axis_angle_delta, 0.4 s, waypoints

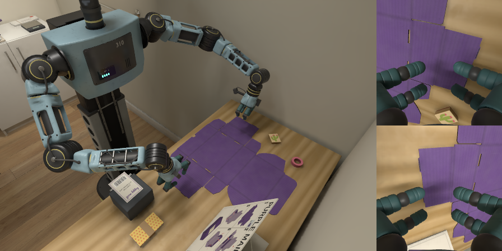R 479 -41 73, 0 38 -93, 0 93 38, 34, tips 19 -25 110, 19 25 109, -19 25 109, -19 -25 109. L 472 416 71, -7 -26 -96, -18 95 -24, 33, tips 19 25 110, 19 -25 109, -19 -25 109, -19 25 109. Base. Camera 864 -390 865, -49 52 -70, 73 68 0

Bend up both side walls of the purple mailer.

right position: 0.0 0.0 0.0; gripper: 3.4; thumb: 0.0 0.0 0.0; index: 0.0 0.1 0.1; middle: 0.0 0.1 0.1; ring: 0.0 -0.1 0.1
left position: 1.0 4.1 0.9; rotation: 0.04 -0.60 -0.80 11.0; gripper: 3.3; thumb: 0.0 0.0 0.0; index: 0.0 0.1 0.0; middle: 0.0 0.1 0.0; ring: 0.0 -0.1 0.0
